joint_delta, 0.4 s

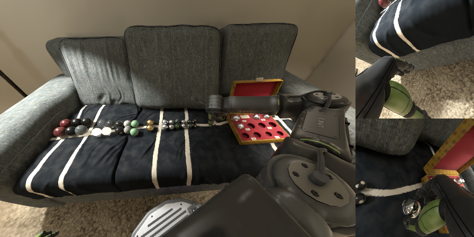R joints 83 80 -97 122 -134 93 -67, 388 -440 97, 0 0 -100, 39 -92 0, 23, tips 15 21 124, 14 72 125, 7 45 62, -10 43 56, -22 42 51. L joints -43 30 23 135 33 -59 7, 264 349 -26, 0 0 -100, -100 0 0, 96, tips 15 12 123, 21 -106 124, 4 -106 125, -13 -107 122, -28 -104 102. Torso joints 80. Base. Head -30 45. Camera 89 -41 580, 61 -35 -71, -50 -87 0

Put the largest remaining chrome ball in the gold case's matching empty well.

R483651515475494395383485t502519496i503482496m500500500r500500500l500500500 L501500499500499499500500 B500500500
